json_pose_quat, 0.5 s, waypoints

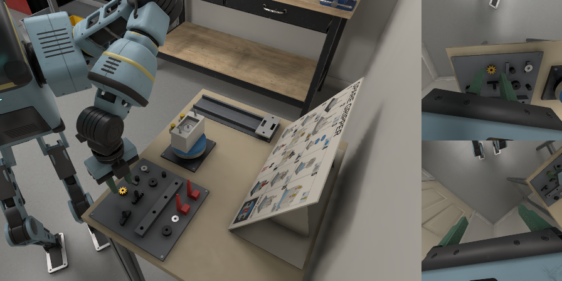R 429 -54 1186, 0 0 -100, 0 100 0, 110. L 414 274 903, 0 1 -100, -28 96 1, 32. Base. Camera 904 254 1554, -59 34 -74, 47 88 3
{"right": {"position": [0.429, -0.054, 1.186], "rotation": [0.000, 0.000, 1.000, 0.000], "gripper": 0.110}, "left": {"position": [0.414, 0.274, 0.903], "rotation": [0.001, -0.140, 0.990, 0.003], "gripper": 0.032}, "base": [0.000, 0.000, 0.000]}

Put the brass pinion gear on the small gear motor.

{"left": {"position": [0.414, 0.273, 0.872], "rotation": [0.003, -0.141, 0.990, 0.001]}}
